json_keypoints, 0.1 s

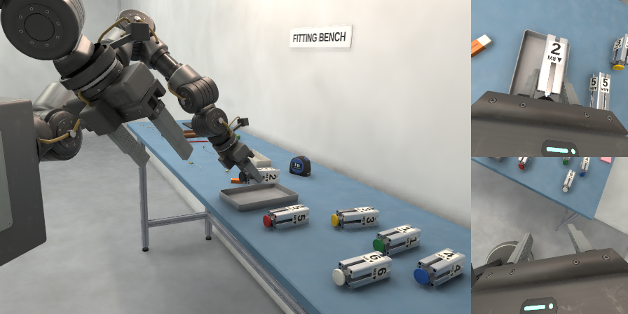R 418 115 285, 33 52 -79, 94 -17 28, 70. L 370 688 80, 46 45 -77, 76 -65 8, 40. Camera 692 -336 419, -34 91 -26, 94 35 2
{"right": {"points": [378.3, 52.2, 379.9, 375.6, 122.4, 272.7, 460.3, 107.0, 298.1]}, "left": {"points": [314.6, 634.2, 171.5, 392.9, 668.3, 82.1, 347.7, 707.2, 77.3]}}

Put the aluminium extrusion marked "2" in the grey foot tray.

{"right": {"points": [378.5, 51.6, 379.5, 375.8, 121.9, 272.4, 460.6, 106.5, 297.9]}, "left": {"points": [311.5, 633.8, 145.9, 385.4, 682.7, 61.2, 347.0, 714.6, 60.8]}}
